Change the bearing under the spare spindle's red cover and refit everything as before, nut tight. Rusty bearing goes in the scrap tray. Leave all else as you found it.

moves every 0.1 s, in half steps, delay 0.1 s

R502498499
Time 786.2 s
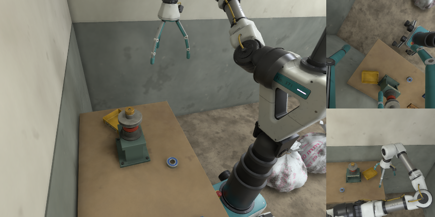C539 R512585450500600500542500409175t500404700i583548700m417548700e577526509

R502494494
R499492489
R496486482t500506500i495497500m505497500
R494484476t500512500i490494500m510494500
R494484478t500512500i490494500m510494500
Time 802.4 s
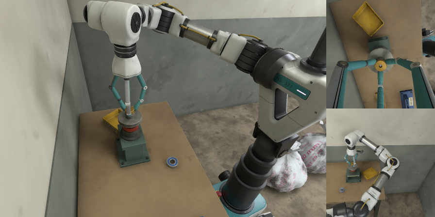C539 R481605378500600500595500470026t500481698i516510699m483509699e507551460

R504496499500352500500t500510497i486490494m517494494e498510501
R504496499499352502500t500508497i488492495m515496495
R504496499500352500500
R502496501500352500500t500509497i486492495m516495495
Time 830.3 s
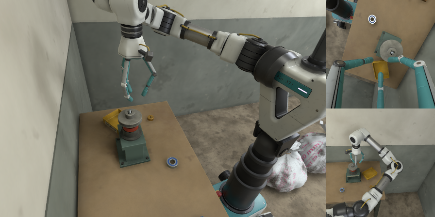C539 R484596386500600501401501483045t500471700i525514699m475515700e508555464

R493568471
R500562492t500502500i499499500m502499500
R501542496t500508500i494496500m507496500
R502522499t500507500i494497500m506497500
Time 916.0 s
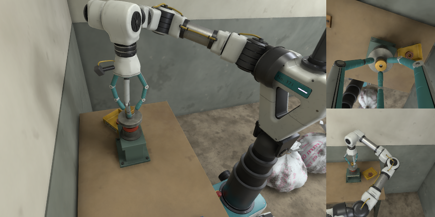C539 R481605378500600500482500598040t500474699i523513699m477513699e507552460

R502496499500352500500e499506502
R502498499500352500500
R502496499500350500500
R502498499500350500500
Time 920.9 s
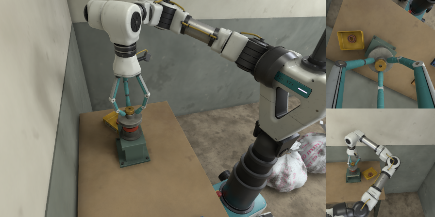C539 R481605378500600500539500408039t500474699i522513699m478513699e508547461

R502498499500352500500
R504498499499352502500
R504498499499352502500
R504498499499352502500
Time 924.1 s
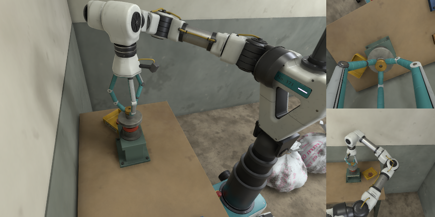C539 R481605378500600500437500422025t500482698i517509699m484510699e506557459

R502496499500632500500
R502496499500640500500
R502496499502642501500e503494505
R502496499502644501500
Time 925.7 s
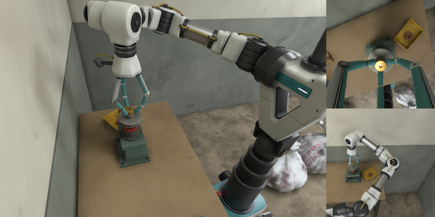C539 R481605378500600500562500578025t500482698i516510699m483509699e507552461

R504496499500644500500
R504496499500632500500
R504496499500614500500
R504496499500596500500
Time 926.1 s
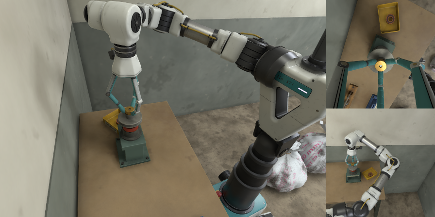C539 R481605378500600500599500512025t500482698i516510699m483509699e507550461

R504496499500586500500e503492503
R504496499500582500500
R504496499500580500500
R504496499500580500500
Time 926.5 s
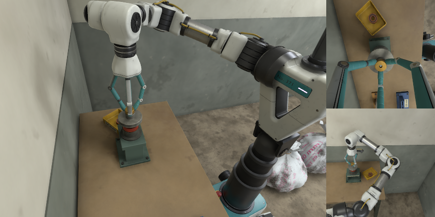C539 R481605378500600500593500463025t500482698i516510699m483509699e508549461

R504496499500580500500
R504496499500580500500
R504496499500580500500
R504496499500580500500e503492503
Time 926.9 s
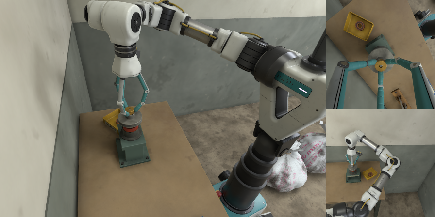C539 R481605378500600500567500426025t500482698i516510699m483509699e508548461

R504496499500580500500
R505496497502580501500
R505496497502580501500
R503496497500580500500
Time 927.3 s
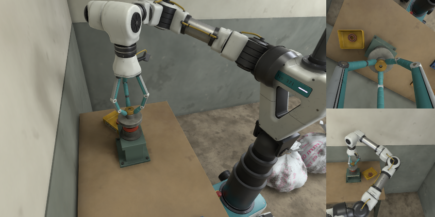C539 R481605378500600500528500404025t500482698i516510699m483510699e508547461

R502496499500580500500
R504496499500566500500
R502496499500542500500
hold
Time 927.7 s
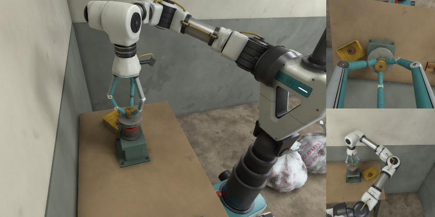C539 R481605378500600500486500401025t500482698i516510699m483510699e508546461

hold
hold
Rt500519494i474485488
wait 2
R504496499500496500500t500510497i486492495m514493495
R504496499500486500500t500501500i500500501m500500501
R504496499500452500500t500499500i501501500m499501500
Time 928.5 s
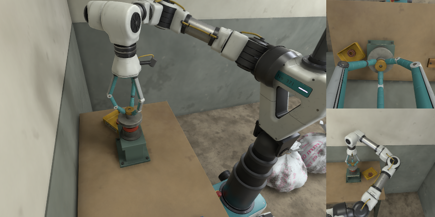C539 R481605378500600500482500402025t500482699i516510699m483510699e508546461

R502496499500412500500t500499500i501500500m499501500e499506502
R502498499499378502500t500498499i502500499m499501499
R502498499499362502500t500498500i502501500
R504498499499356502500t500497500i503501500m498502500
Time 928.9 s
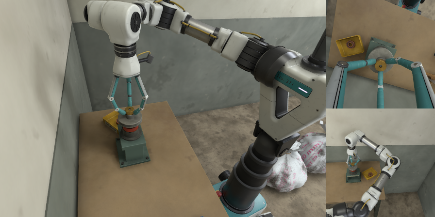C539 R481605378500600500521500402030t500479699i518511699m480511699e508547461

R504498499502352501500e497510497
R502498499502352501500t500497500i502501500m498502500
R502498499502352501500i502501500
R502498499500352500500
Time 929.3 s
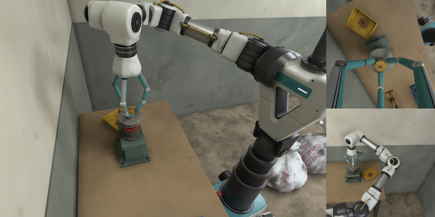C539 R481605378500600500586500449036t500476699i521512699m479513699e508549461

R504496499500352500500t500499501e499510504
R502496499500352500500
R502498499500352500500
R502498499500352500500m499500501
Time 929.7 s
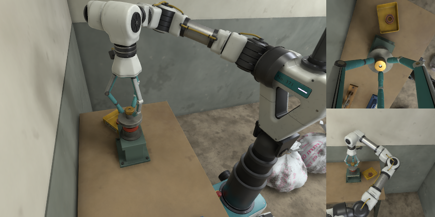C539 R481605378500600500596500529039t500474700i522513699m478513699e507550461

R502498499500352500500e499510504
R504498499500352500500
R504496499500352500500
R504496499500352500500
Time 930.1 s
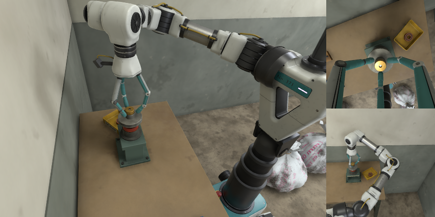C539 R481605378500600500543500590040t500474700i522513699m477513700e507552460

R502498499500352500500
R502498499500352500500e499506502
R502498499500352500500
R502498499500352500500
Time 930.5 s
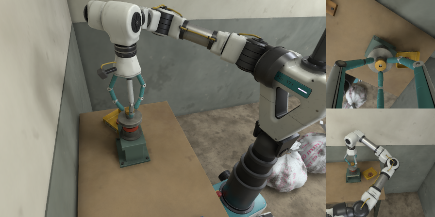C539 R481605378500600500462500592040t500474700i522513699m477513700e506553460

R504498499500352500500
R502498499500352500500
R502496499500352500500e499506502
R502496499500352500500
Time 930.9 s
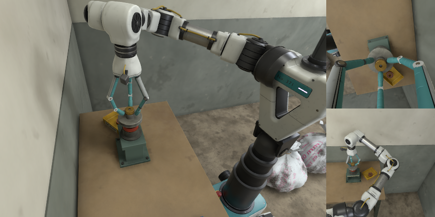C539 R481605378500600500406500534040t500474700i522513699m477513700e506555460

R502498499500352500500t500503500i499499501m503498500
R504498499500352500500t500506500i497498501m505497500
R504498499500360500500i496498500m505497500
R504498499500398500500t500506500i495497500m505497500
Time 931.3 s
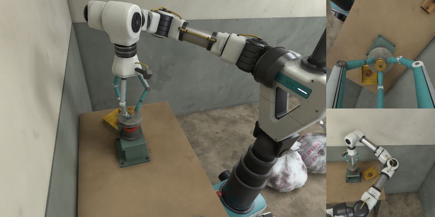C539 R481605378500600500412500453035t500477700i521512700m480512700e506556460

Rt500501499i498499499m502499499
R502496499t500508497i490494496m512494496
R502496499500494500500t500514495i483490493m519490493
Rt500515495i482489493m521489492
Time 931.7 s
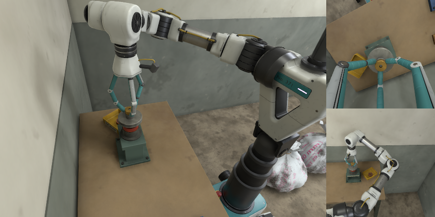C539 R481605378500600500441500420027t500481699i517511699m482509700e506557460

hold
hold
R502496499500520500500m519490493
R502496499502540501500e503494505
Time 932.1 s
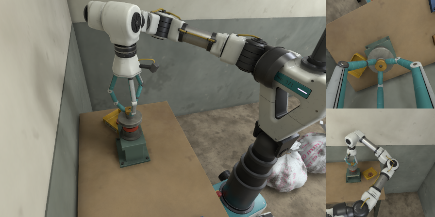C539 R481605378500600500441500419025t500482698i517510699m483509699e506557460

R502496499502562501500
R505496497500572500500
R502496499500578500500
R502496499500580500500
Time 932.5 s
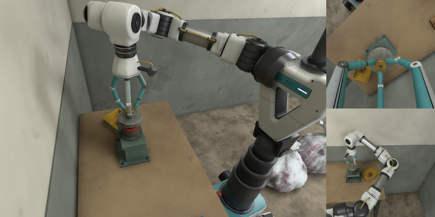C539 R481605378500600500418500443025t500482698i517510699m483509699e506556459

R502496499500580500500
R502496499500580500500
R502496499499580502500
R502496499500580500500e504492507
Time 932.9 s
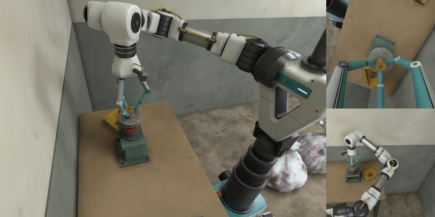C539 R481605378500600500401500484025t500482698i517509699m483509699e506556460

R502496499500580500500
R502496499500580500500t500515496i480490493m519488492
R502496499500580500500
R502496499500580500500t500514496i481491494m518488493
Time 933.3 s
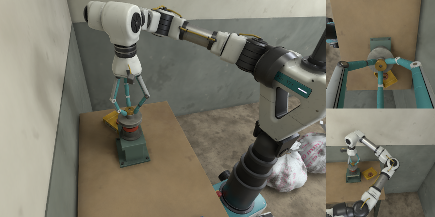C539 R481605378500600500404500529025t500481699i517509699m483509699e506554460

R504496499500580500500i482491494
R504496499502580501500
R504496499502580501500
R504496499502580501500
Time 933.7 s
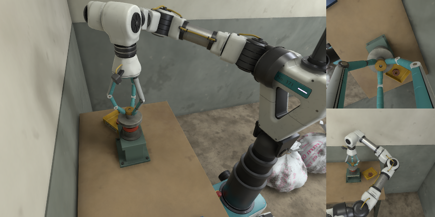C539 R481605378500600500427500568025t500481699i517510699m483509699e506554460

R504496501500580500500
R504496501500580500500e503492505
R504496501500580500500
R504496499499580502500t500515495i481489493m520489492
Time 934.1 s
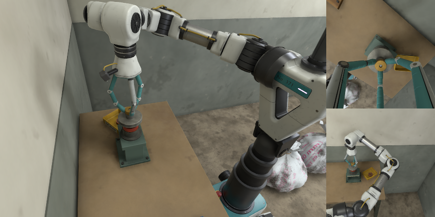C539 R481605378500600500464500593025t500481699i517510699m483508699e506554460

R502496499499580502500t500518494i478488491m522487491
R502496499500580500500t500520493i475487490m525485489
R502496501500580500500t500514496i482491494m518489493
R504496501500580500500
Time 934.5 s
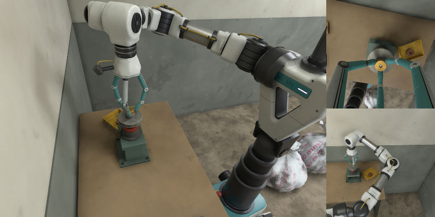C539 R481605378500600500508500600025t500482699i517509699m483509699e507553460

R504496501500580500500i482491493
R502496501500580500500t500517494i478490491m520486491
R502496501502580501500t500519493i474490490m521484490e501492502
R502496501502578501500t500521493i471490489m523481489
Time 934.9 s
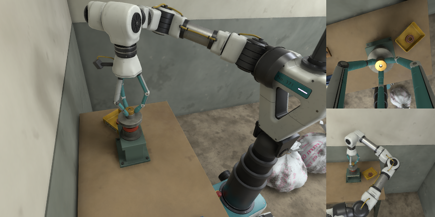C539 R481605378500600500551500586025t500481699i518507699m485511699e507552461

R504498499500492500500t500521493
Ri470491489m522479489
Ri469493489m520478489
hold
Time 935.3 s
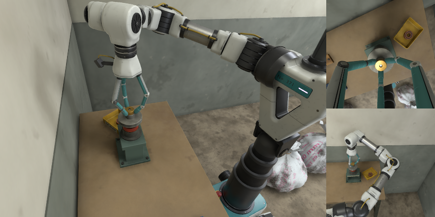C539 R481605378500600500555500584025t500481699i518509699m484509699e507552461

Ri471489489m523481489
R504496499500502500500
R504496501500514500500
R502494501500530500500
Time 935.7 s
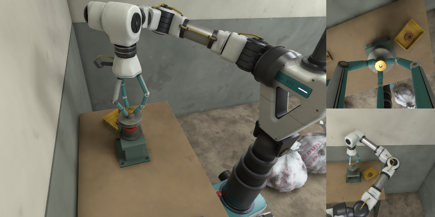C539 R481605378500600500553500585025t500481699i517509699m484508699e507552461

R502494501502540501500
R502496501502544501500
R502496501500540500500i470492488m522479488
R501496502500536500500i469493488m520477488
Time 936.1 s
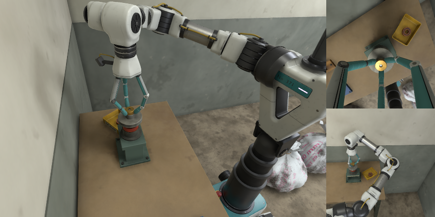C539 R481605377500600500568500573025t500481699i519506699m486511699e507552460

R503496503500528500500i468495488m520475488
R504496501500520500500
R504494499500514500500i469498489
R504494501500510500500
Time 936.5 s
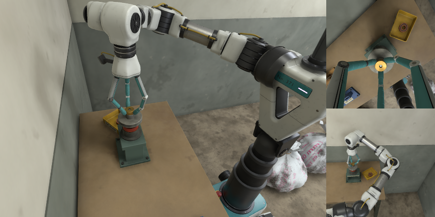C539 R481605378500600500578500562025t500482699i518505698m484510699e507552461

R504494501500510500500t501520493i468499489m522475488
R504496499500500500500
Rt501520493i467501489m522474487
hold
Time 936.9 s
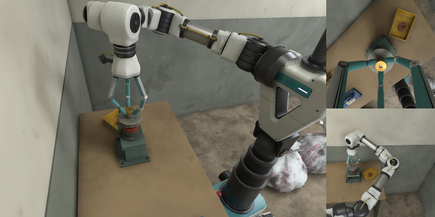C539 R481605378501600500580500561024t500482698i518505698m484510699e507552461

hold
Rt501519493i466502488m521474487
Rt501518494i468499489m523478488
R504496499500492500500t500509497i486498496m510488495
R504496499501478502500t500499500i500499500m501501500
R504496499501464502500t500499500i501501500m500501500
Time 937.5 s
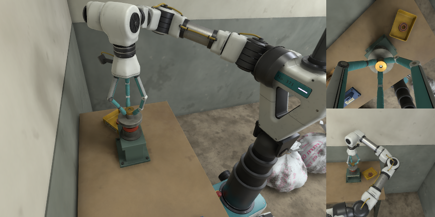C539 R481605378501600500578500562025t500482698i518506698m482509699e507552460

R504496499501456502500t500499500i501501500m499501500
R504496499500462500500t500499500i501501500m499502500
R504492499500476500500t500497500i502501500m498502500
R504482499t500490500i507506500m493505499
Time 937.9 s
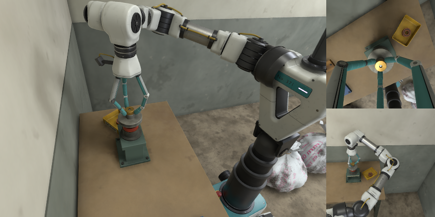C539 R481605378500600500563500577030t500479699i520507699m480510700e507552460

R502468499500496500500t500488501i507508501m492505500
R504442499t500493501
R510414503i502504500e510450494
R528398510i501502500e519434505
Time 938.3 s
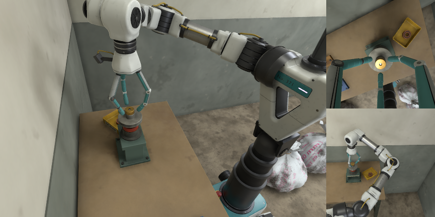C539 R481601378500600500559500581050t500467699i527514700m473516699e507551460

R553396520e533424525
R566414526e532444533
R561436527e531456533
R545462518e520476524
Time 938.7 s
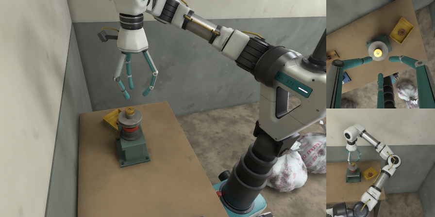C539 R487585380500600500559500581051t500468700i528516700m472516700e511540462

R525480509
hold
hold
hold
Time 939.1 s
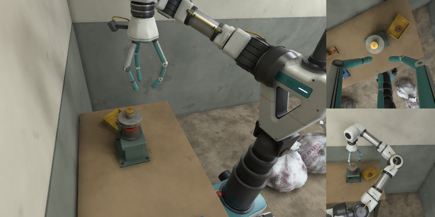C539 R492581383500600500559500581051t500468700i528516700m472516700e513536464

hold
hold
hold
hold
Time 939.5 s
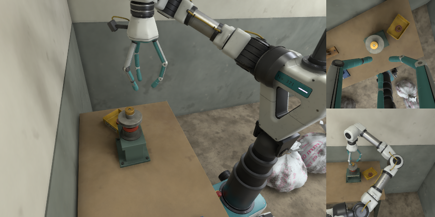C539 R492581383500600500559500581051t500468700i528516700m472516700e513536464

hold
hold
hold
hold
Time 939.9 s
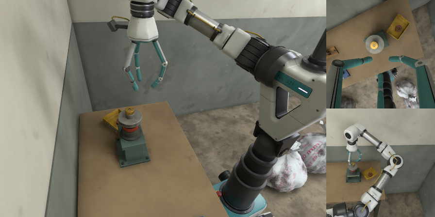C539 R492581383500600500559500581051t500468700i528516700m472516700e513536464

done
